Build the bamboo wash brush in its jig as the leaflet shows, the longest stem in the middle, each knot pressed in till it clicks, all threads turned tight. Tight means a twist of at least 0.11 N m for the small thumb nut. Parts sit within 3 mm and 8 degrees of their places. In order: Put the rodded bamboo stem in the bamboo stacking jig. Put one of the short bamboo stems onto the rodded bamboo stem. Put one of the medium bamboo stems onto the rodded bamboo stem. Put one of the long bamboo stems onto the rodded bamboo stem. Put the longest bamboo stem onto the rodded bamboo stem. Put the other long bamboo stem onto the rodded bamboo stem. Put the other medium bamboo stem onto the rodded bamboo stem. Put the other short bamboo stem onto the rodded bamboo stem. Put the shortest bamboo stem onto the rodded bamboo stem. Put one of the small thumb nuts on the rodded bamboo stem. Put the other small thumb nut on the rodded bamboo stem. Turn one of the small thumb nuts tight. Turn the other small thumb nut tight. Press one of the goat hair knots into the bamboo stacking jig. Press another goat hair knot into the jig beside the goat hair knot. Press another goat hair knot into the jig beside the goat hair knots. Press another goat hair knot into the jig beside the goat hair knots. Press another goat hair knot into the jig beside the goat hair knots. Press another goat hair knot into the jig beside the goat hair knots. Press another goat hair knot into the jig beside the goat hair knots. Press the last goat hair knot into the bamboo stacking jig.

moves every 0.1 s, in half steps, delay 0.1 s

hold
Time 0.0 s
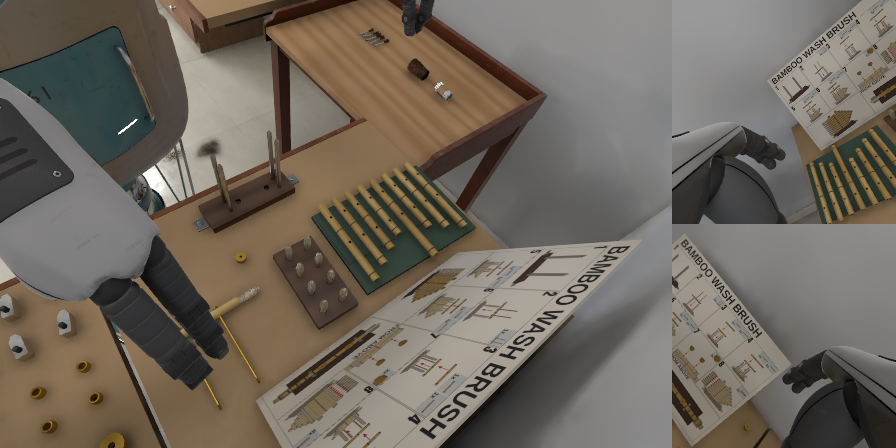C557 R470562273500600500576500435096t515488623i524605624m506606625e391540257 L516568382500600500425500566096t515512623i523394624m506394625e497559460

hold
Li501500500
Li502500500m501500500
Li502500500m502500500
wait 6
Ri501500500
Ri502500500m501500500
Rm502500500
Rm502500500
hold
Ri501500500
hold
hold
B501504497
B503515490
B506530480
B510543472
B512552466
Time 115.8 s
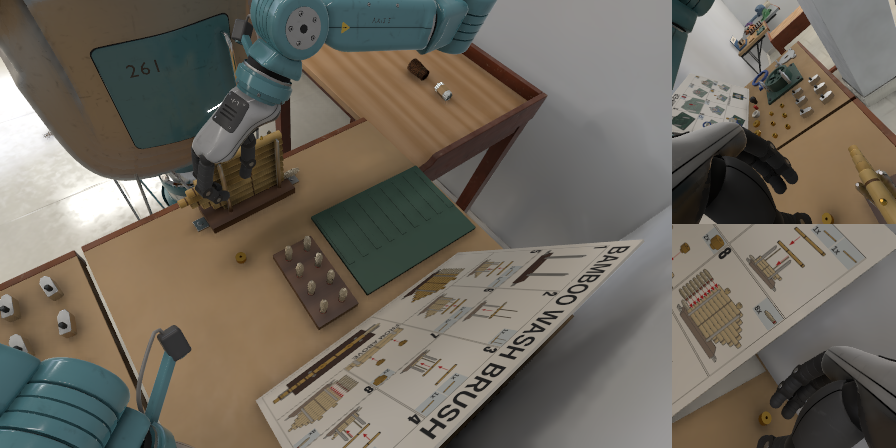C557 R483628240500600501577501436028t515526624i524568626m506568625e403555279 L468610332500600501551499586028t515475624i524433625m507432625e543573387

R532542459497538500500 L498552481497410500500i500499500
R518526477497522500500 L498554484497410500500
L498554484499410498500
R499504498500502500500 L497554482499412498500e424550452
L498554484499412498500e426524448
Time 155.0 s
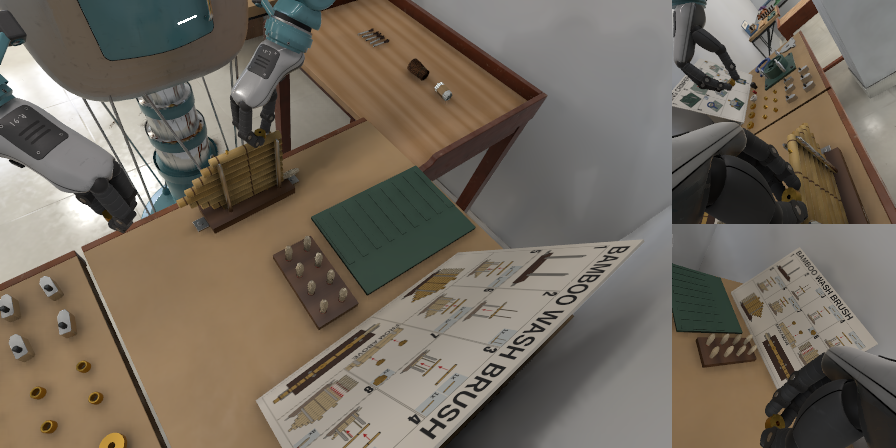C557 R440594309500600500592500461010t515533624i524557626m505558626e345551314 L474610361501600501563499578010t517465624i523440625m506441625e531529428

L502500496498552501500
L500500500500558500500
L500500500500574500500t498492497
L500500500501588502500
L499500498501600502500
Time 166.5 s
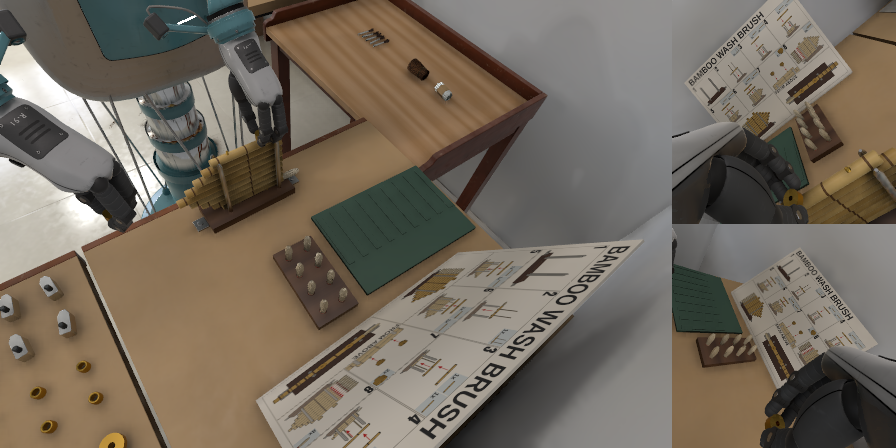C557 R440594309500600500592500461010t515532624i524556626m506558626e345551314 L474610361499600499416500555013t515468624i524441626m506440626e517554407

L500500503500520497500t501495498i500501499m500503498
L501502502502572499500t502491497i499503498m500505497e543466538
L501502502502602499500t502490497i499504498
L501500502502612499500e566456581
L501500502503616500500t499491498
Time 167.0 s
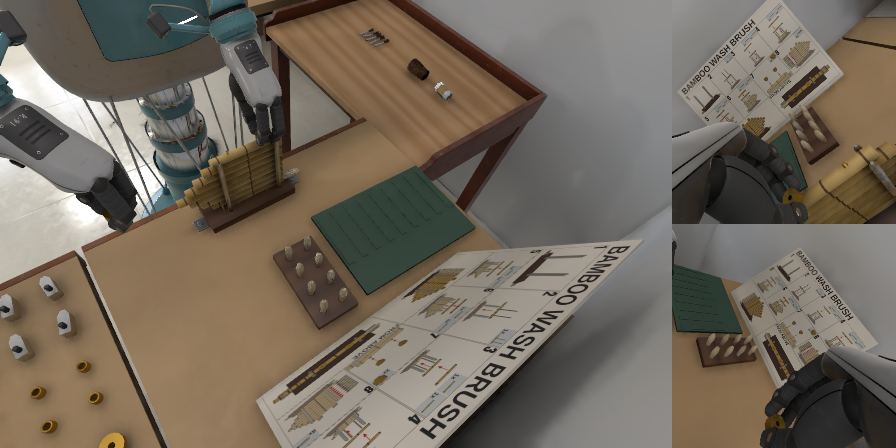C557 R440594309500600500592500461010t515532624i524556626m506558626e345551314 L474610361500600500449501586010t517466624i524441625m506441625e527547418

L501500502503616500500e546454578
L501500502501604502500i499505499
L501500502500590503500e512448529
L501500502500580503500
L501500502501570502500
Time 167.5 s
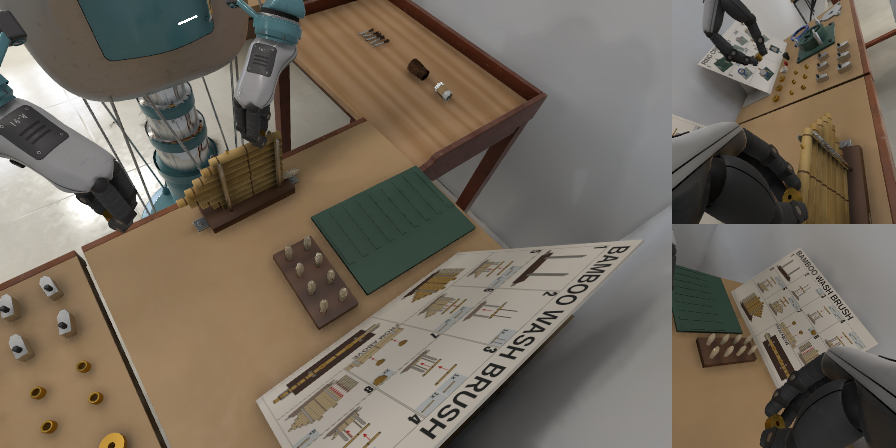C557 R440594309500600500592500461010t515532624i524556626m506558626e345550314 L474610361501600500540500592010t516466624i524440625m506441625e533533430

L502500499500558500500
L502500496500552500500e498506494
L500500497500552500500t498494498i499505499
L500502500500560500500t498495498i499504499m500503499
L500500500500576500500t498494498m500504499
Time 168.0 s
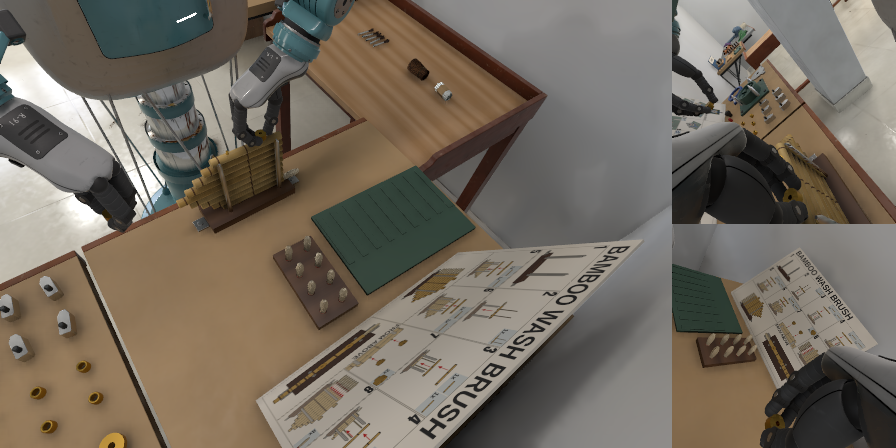C557 R440594309500600500592500461010t515532624i524556626m506558626e345550314 L475610361501600500581500559010t516466624i524441626m506441625e532535427

L500500500500590500500t498495498m500503499
L500500500500602500500t498493498
L499500498500610500500t498492497m500504498e451524422
L499500498502614499500i500505498
L499500498502614499500e429504416
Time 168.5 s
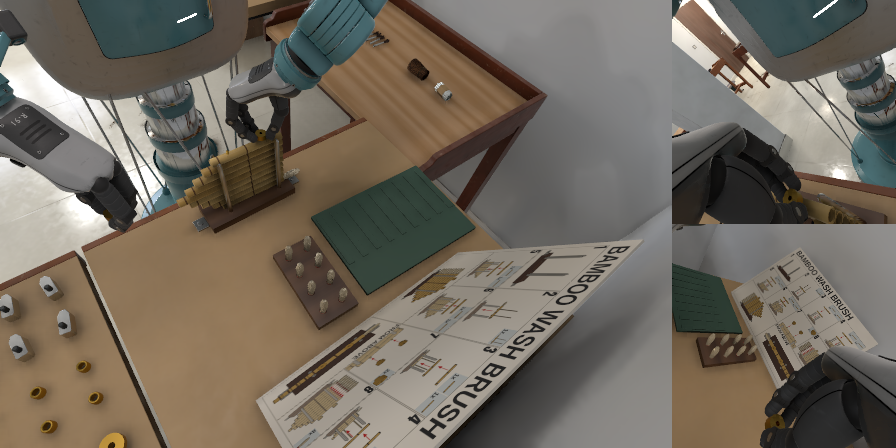C557 R440594309500600500592500461010t515532624i524556626m506558626e345551314 L475610361500600499596500474010t516466624i523441625m506441625e522546411

L499498498500614497500
L500500500499614498500i499503499e426492435
L500500500500614497500
L502500499499610496500
L502500499499572496500
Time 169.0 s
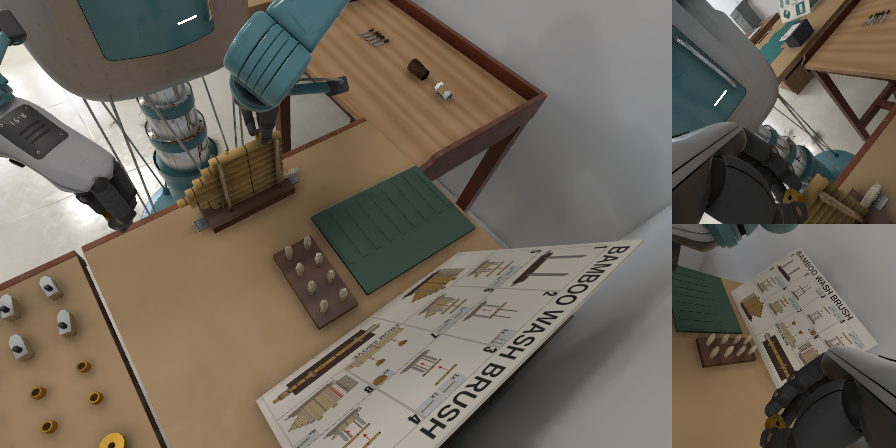C557 R440594309500600500592500461010t515532624i524556626m506558626e345551314 L474610361499600500526501403010t517466624i524441625m506442625e505545396

L502498499499528496500
L502500499499506498500t496493498m500502499
Lt496492498m500503499
L500500500i499504499
R500500500500498500500 Lt497493498i499503499m500502499
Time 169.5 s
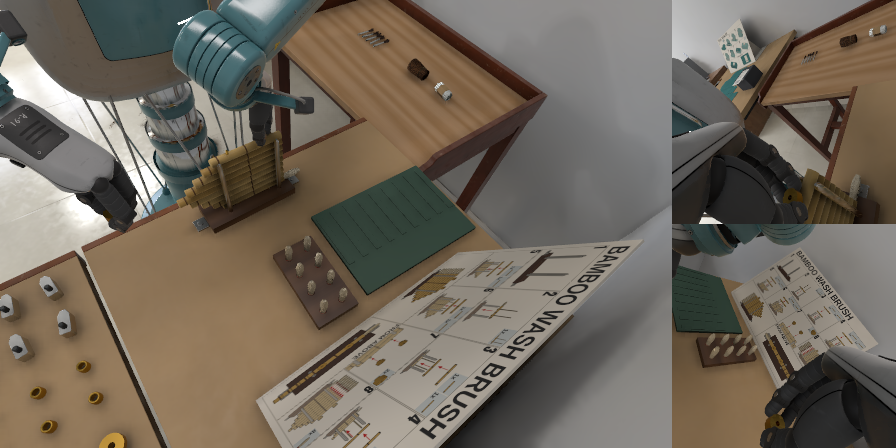C557 R440594309500600500592500461010t515532624i524556626m506558626e345551314 L474610360499600500504500400010t516466624i524441625m506441625e503545395

R504500505500486500500 Lt499498499i500501499m500501499
R507502512500470500500 Lt500501500i500500499m500499500
R511504522500446500500 Lt500501500i500499500m500499500
R516508531500424500500 Lt500502500i500498500m500498500
R521508534500410500500 Lt500502500i500498500m500497500
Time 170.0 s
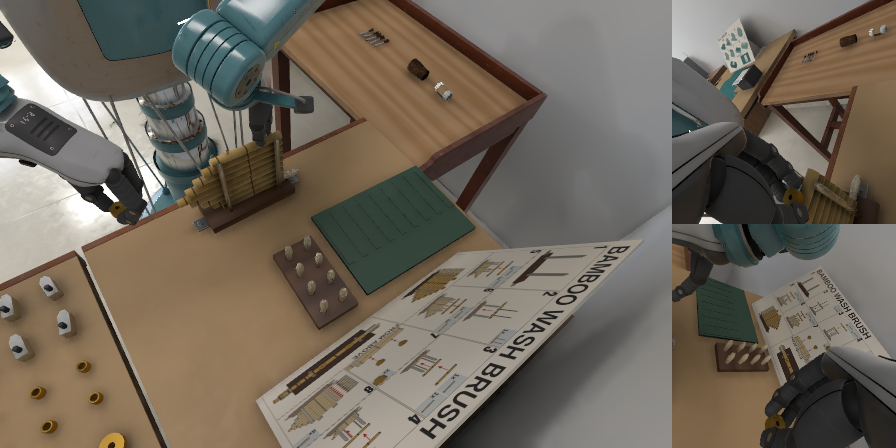C557 R442595313500600500599500490010t515532624i524556626m506558626e347551314 L474610360500600500504500400013t517468624i524439625m506440625e503544395

R522508536500404500500 Lt500504500i500497500m500496500
R522508539500400500500 Lt500502500i500497500
R522508539502400499500 Li500497500m500497500
R522508539500400497500 Lt499501500
R522510539499400498500e599506498 L500498500m500498500
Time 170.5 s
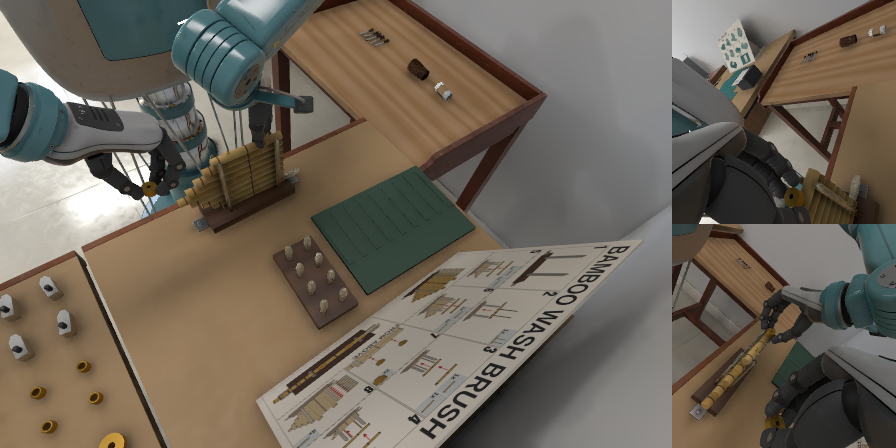C557 R447597323500600500570500571010t515532624i524556626m506558626e365556312 L474610360500600500504500400021t516471624i524435625m506435625e503544394

R522510539498400501500e606498505 L503478500500498500500e504480502
R522508539498400501500e610496513 L507458502500492500500t499501500i500499500
R522508539500402500500e608496521 L524464509500472500500
R522508539500402500500e604494529 L542482516500450500500
R523508540497400500500e601474532 L561494522500428500500
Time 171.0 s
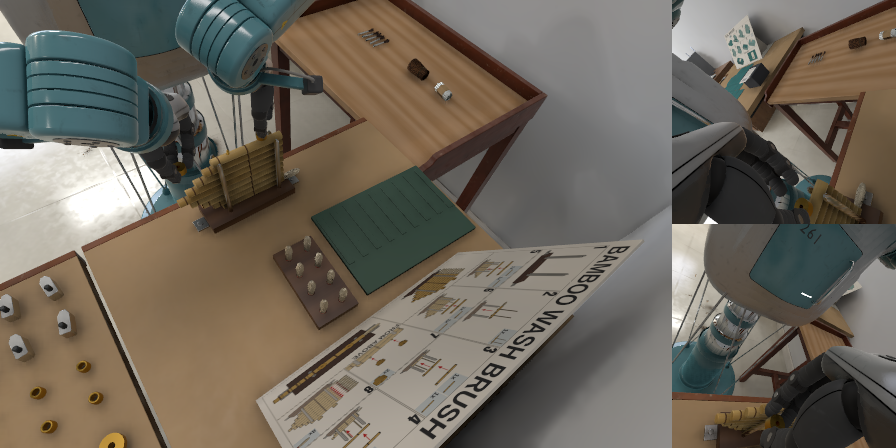C557 R453600333500600501485499599010t515532624i524556626m506558626e394555316 L478603362500600500518500402023t515472624i524434625m506434625e509540399

R523508540497400500500e595446534 L572500526500414500500
R522508539497404500500e588432537 L576502528500410500500
R520508537500408500500e578458544 L576502528498410501500
R519510536500424500500 L575502526498408501500
R519514536500442500500 L575500526501408502500
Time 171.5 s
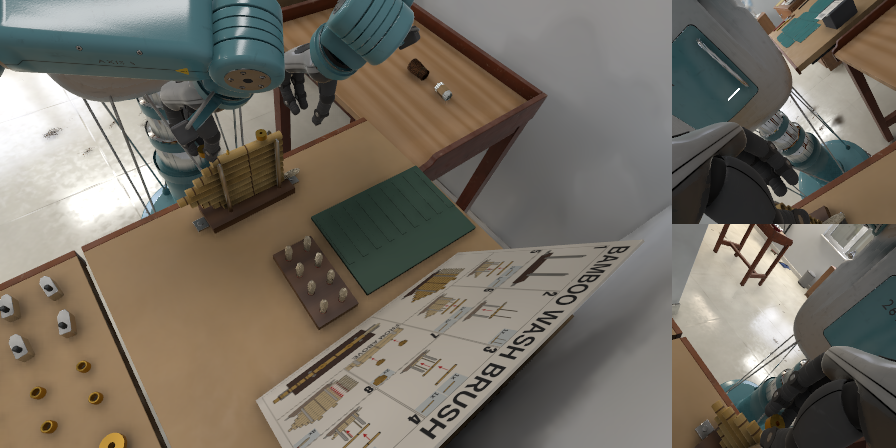C557 R459602344500600500414500551010t515532624i524556626m506558626e415544327 L497603369501600499583499445023t515472624i524434625m506434625e529541422

R519520536500466500500 L569500526501416502500e545498594
R519522536500484500500t501509497m501495497 L561502522500426500500e533492588
R512514523 L546502515500446500500
R505504506499500498500 L530500510500464500500
L514500505500482500500
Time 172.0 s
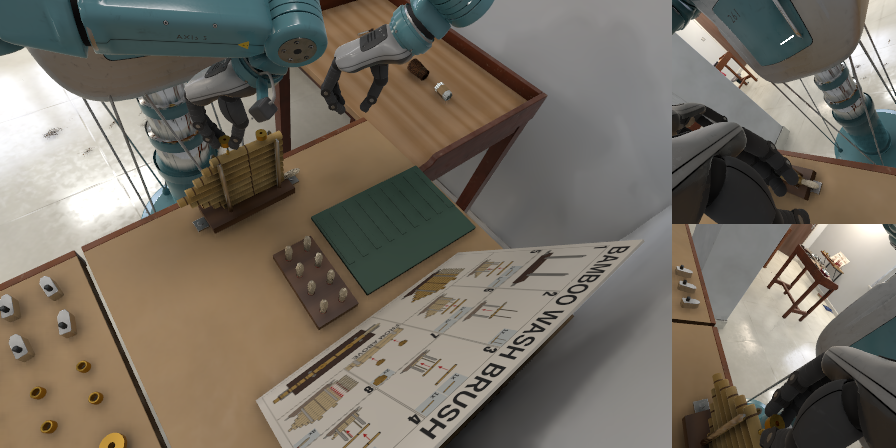C557 R463606352500600500405500530010t515532624i524556626m507557625e421547333 L513603375500600500600500508024t515472624i524434625m506434625e537540442

R499500498
hold
hold
R500506500
R500510500500500503500
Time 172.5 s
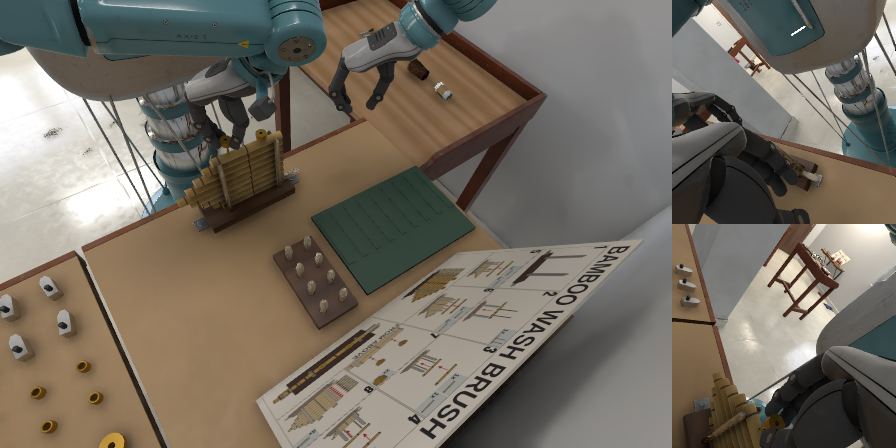C557 R463606352501600500405501531010t515532624i524556626m507557625e421547332 L514603375500600500599500513024t515472624i524434625m506434625e537540443

R500510500t501511497i498494498
R500510500
R500510500
R500510500500506500500
R502506499499546498500
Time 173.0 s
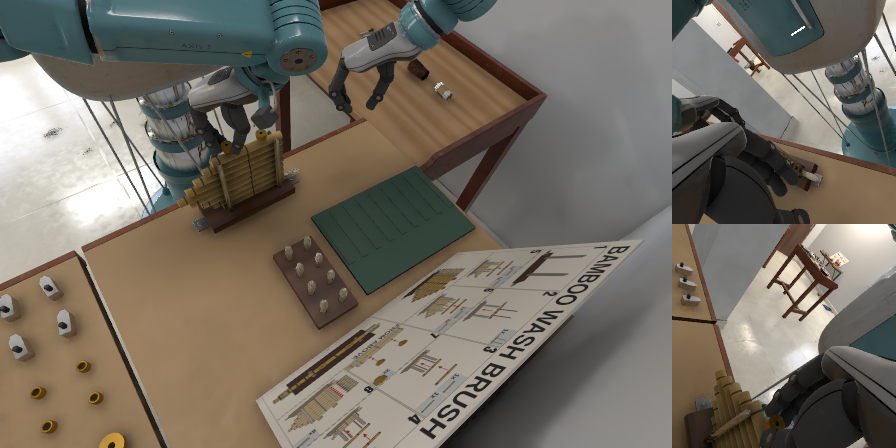C557 R462609352499600500405499532010t515532624i524556626m507557625e421549333 L514603375500600500599500513024t515472624i524434625m506434625e537540443

R503502498499588498500e462512466
R503502498502608499500
R502502499502614499500e425512446
R500500497500616500500
R500500497500614500500e404504449
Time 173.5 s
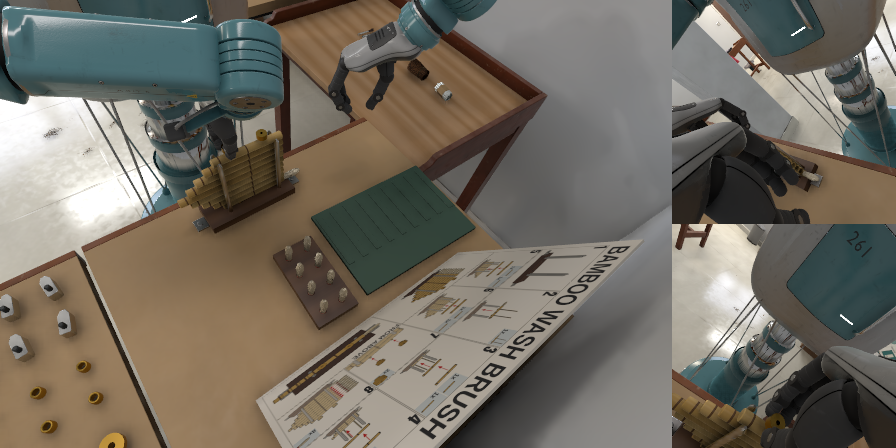C557 R463609352499600499470501595010t515533624i524557626m507558625e405552321 L514603375500600500599500512024t515472624i524434625m506434625e537540443

R500502497500614497500
R500502497500612497500
R500500497502606499500e414482472
R499500496500600500500e434458479
R498502497499590498500
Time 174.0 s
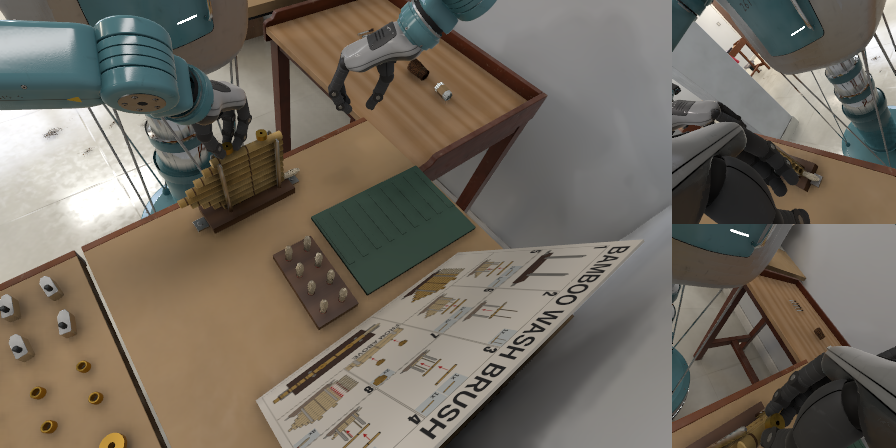C557 R463609352499600499564501577010t515533624i524557626m507558625e383548312 L514603375500600500599500513024t515472624i524434625m506434625e537540443

R499502498500578497500e471456492
R499502498502570499500t503510498m499494498
R497502500500570500500
R498502501500574500500
R498502501500578500500
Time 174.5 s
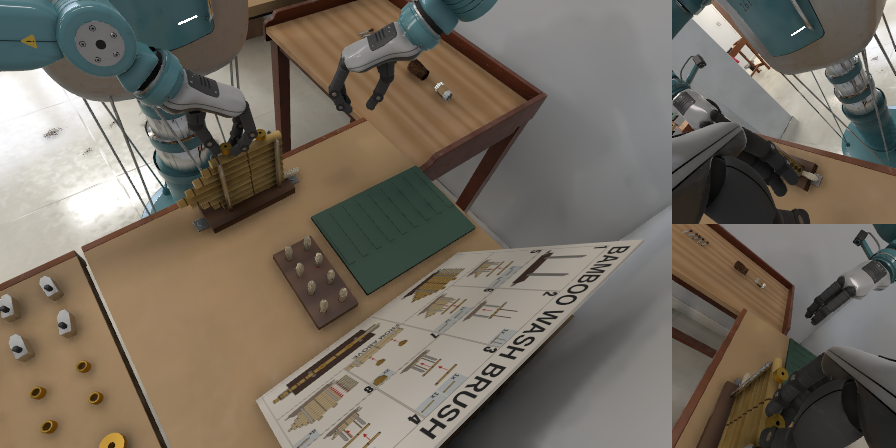C557 R462609352499600500598501519010t516532625i524557626m506558625e379543311 L514603375500600500599500513024t515472624i524434625m506434625e537540443

R500502500499588498500e526538508
R501502502499602498500
R501502502499612498500e578542524
R500502500498614501500t501510496
R500502500498614501500e601540544
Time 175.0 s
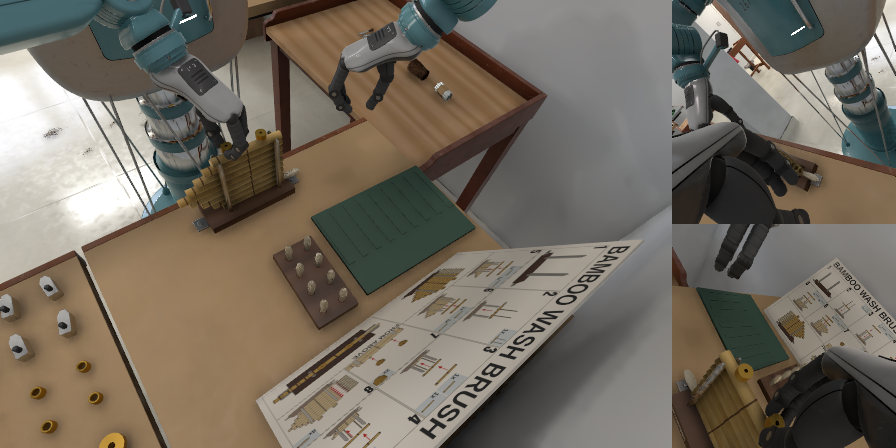C557 R463609352500600501574500432010t516532625i524557626m506557625e393554316 L514603375500600500599500513024t515472624i524434625m506434625e537540443

R500502503498614501500e604510549
R500500503498588501500e583484540
R500498503497544502500
L500500500
hold
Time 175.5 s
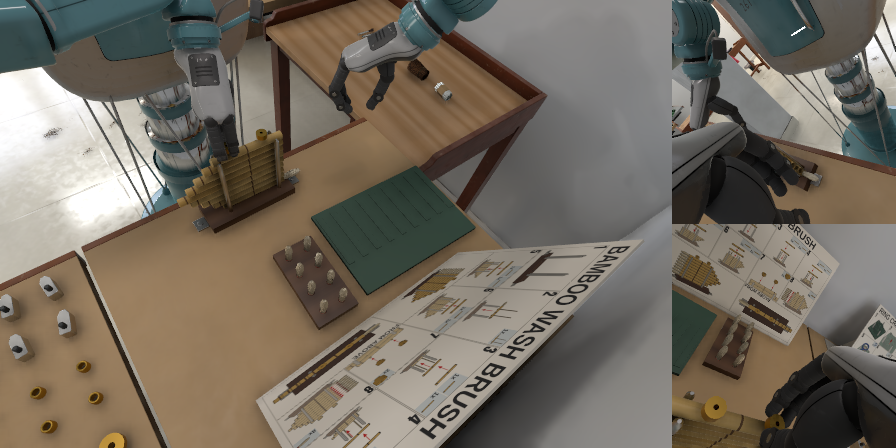C557 R463609352500600499521499402010t516532624i524556626m506557625e409554324 L514603375500600500599500512024t515472624i524434625m506434625e537540443

hold
Rt500505499i500497499m500498499
Rt500499500i500499500m500499500
Ri500501500m500501500
Rt500499500i499502500m500502500
Rt500498500i499502500m500502500
Ri500502500m500502500
Ri500502500m500502500
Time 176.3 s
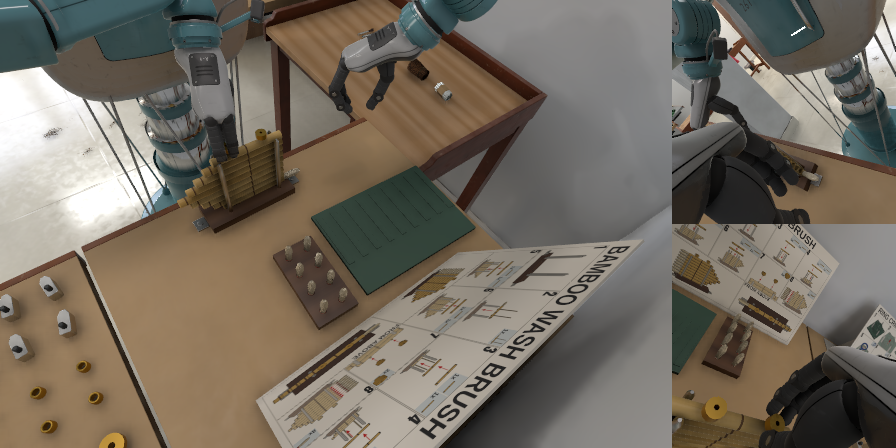C557 R463609352500600499521499402017t515529624i524560626m506561626e409554324 L514603375500600500599500513024t515472624i524434625m506434625e537540443

Rt500501500
Rt500502500i500503500m500502500
Ri500503499
R500500500500476500500e486470485
R500500500500432500500m500501500e459442466
R499498498501400502500
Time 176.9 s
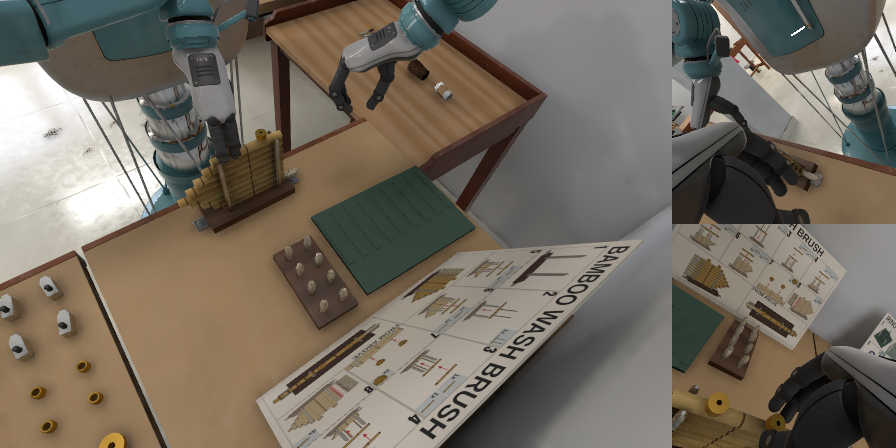C557 R463609352500600499543499410018t515531624i523563625m506563626e405548321 L514603375500600500599500513024t515472624i524434625m506434625e537540443

R497498500503388500500
R497500500503386500500
R499500498502384499500t500499500
R499500498502392499500e432458483
R499500498502408499500
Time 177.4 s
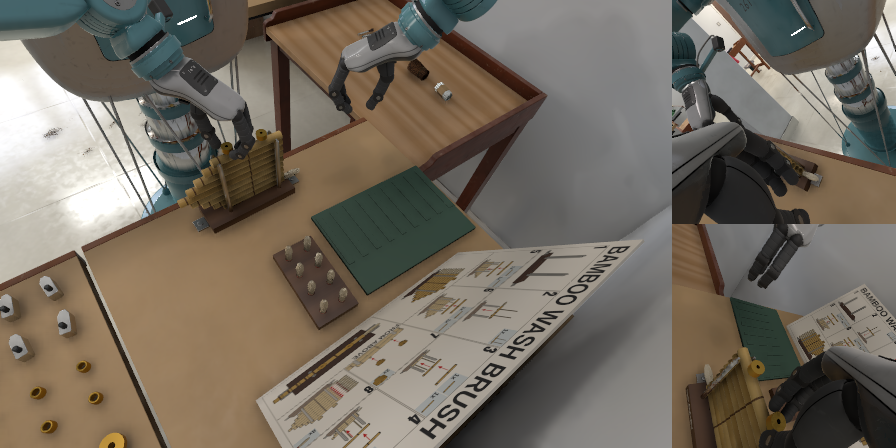C557 R462610352499600499599501490019t515530624i523564625m506564626e383539312 L514603375500600500599500513024t515472624i524434625m506434625e537541443

R502498499502418499500
R502498499502428499500
R502498496502440499500
R505498496500448500500e506500501
R503498498500450500500e495550494
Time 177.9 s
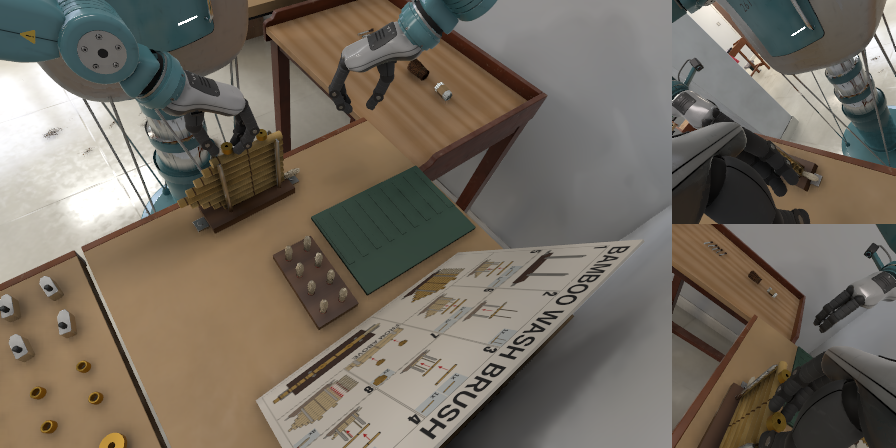C557 R463609351500600499587501550019t515530624i523564625m506564626e384529312 L514603375500600500599500513024t515472624i524434625m506434625e537540443

R500502500500442500500e491580492
R499502498500424500500e510594500
R500500500501408502500
R501500502503396500500
R501500502500390500500
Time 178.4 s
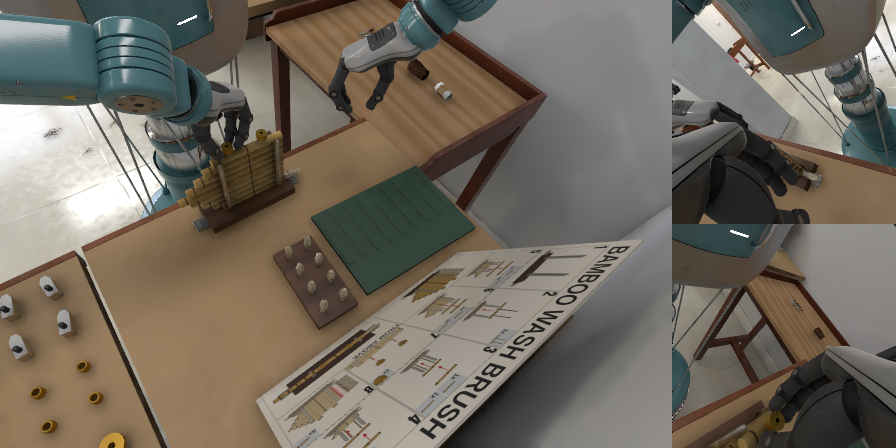C557 R463609351500600500531500595019t515530624i523564625m506564626e391548314 L514603375500600500599500513024t515472624i524434625m506434625e537540443

R501500502500388500500e598510541
R503500500498386501500
R503500500497386500500e596486555
R501502502497386500500t500501500i500498500m500497499
R502502499497386500500t500504500i500496500m500494499e574482555
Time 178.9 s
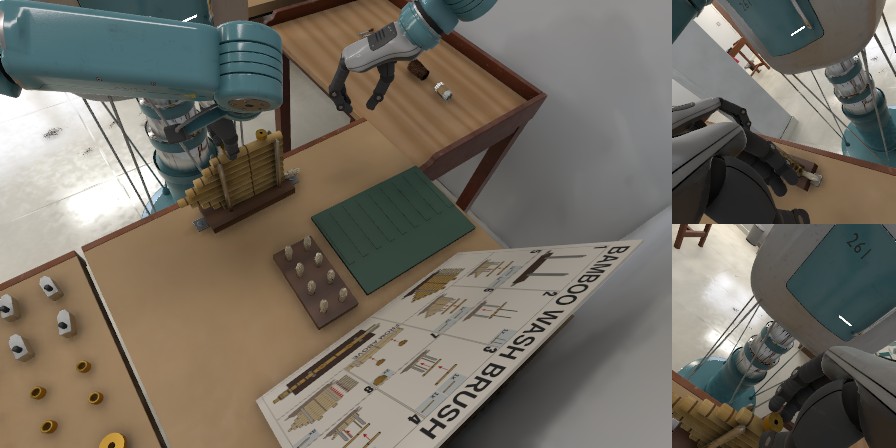C557 R463609352500600501433499575018t515530624i523563625m506563625e414548327 L514603375500600500599500512024t515472624i524434625m506434625e537540443

R502502499496390501500i500496500m500495500e556496548
R500500497496428501500t500504500i500495500m500496500
R500500497496476501500t500501500i500499500m500501500
R499500496496536501500t500504499i499497499m500499499e490500490
R500502497497586500500t501508497i499497498m500498498e463502468
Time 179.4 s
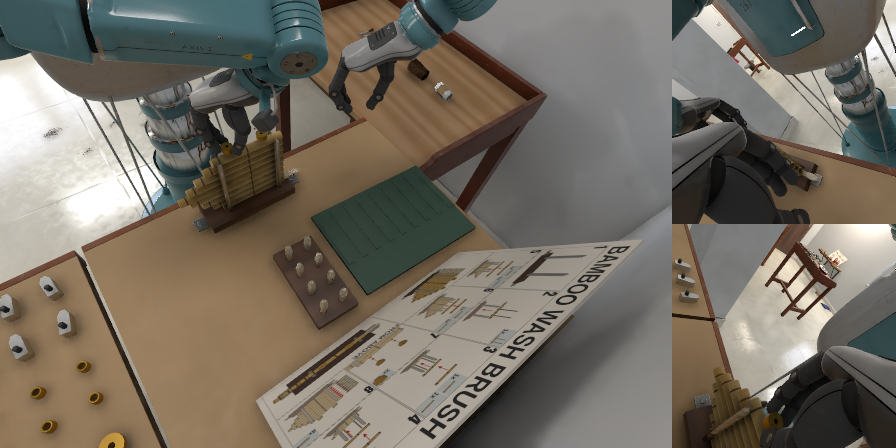C557 R463609352500600500409500542012t515532624i524560626m506559625e421548333 L514603375500600500599500512024t515472624i524434625m506434625e537540443

R500502497499608498500t501506498m500498499
R499500498500614500500t502506498m500498499
R499500498500614500500t502507498i499496499m500497499
R499500498500614500500t502508498
R499500498500616500500i499495499e398498451
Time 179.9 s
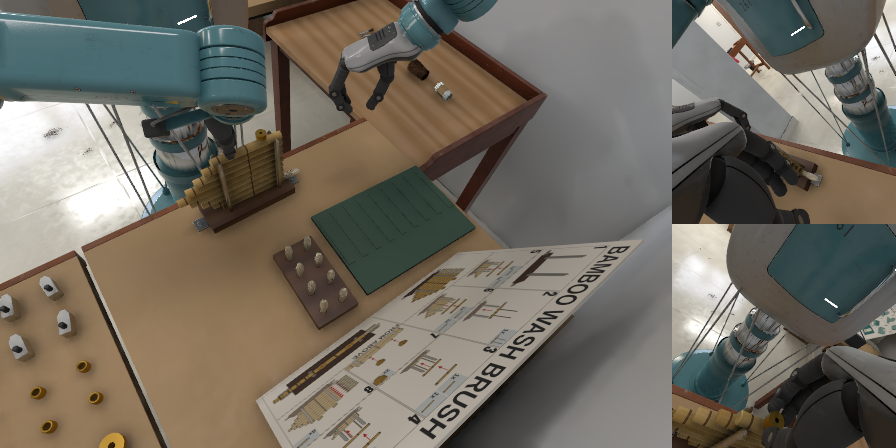C557 R463610352500600499488501599011t515534624i523561625m507558624e401551319 L514603375500600500599500513024t515472624i524434625m506434625e537540443

R497500500500614500500
R497498500500608497500
R499500498499600498500e430470480
R498500501502592499500
R500500503502582499500
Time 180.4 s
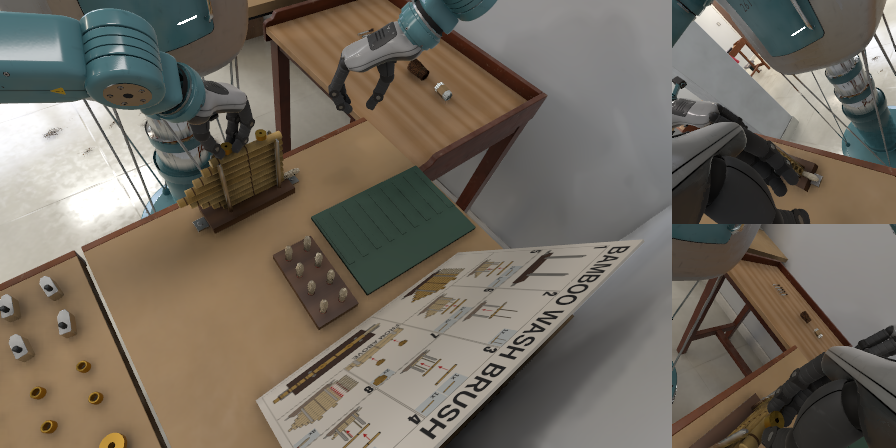C557 R463610351499600499574502567010t515534624i523561625m507558624e381545311 L514603375500600500599500513024t515472624i524434625m506434625e537540443

R500500503500576497500e476484495
R500500503499574498500
R498500504502576499500
R500500503502580499500
R501500502500590500500
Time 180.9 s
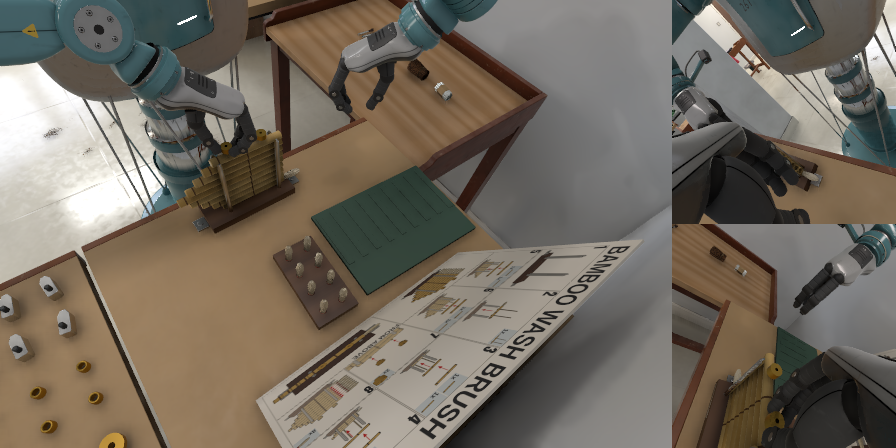C557 R462610352499600500600501503010t514534624i523560625m507558624e378547311 L514603375500600500599500512024t515472624i524434625m506434625e537540443

R502500503499602498500
R502500503499612498500e582542526
R502500503500614500500
R502500503498614501500e604528545
R501500504498614501500t503508497e606494548
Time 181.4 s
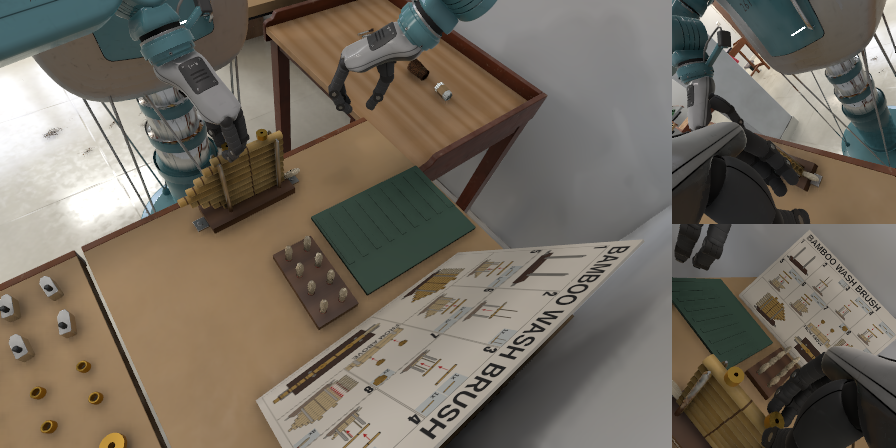C557 R463609352500600501556501417011t514534624i523560625m507558624e398558319 L514603375500600500599500512024t515472624i524434625m506434625e537541443

R500500503497584502500e580474537
R501500502497540502500
R500500500
hold
Rt503505499i500496499m500499500
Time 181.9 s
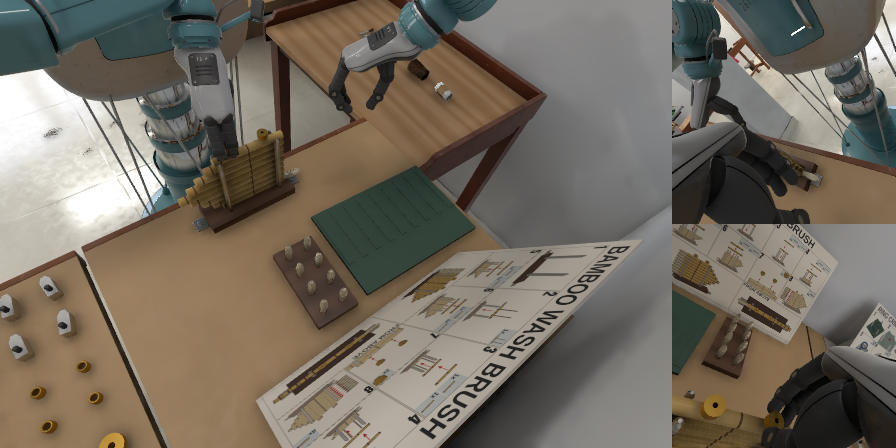C557 R463609352500600500521500402011t515533623i523560625m507558624e408555324 L514603375500600500599500513024t515472624i524434625m506434625e537540443

hold
Rt501502500i500498500
Rt499500500i499500500m500500499
Rt500499500i499501500m500501500
Ri499502500m500502500
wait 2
R500500500500470500500e488464484
R500500500500426500500e457438462
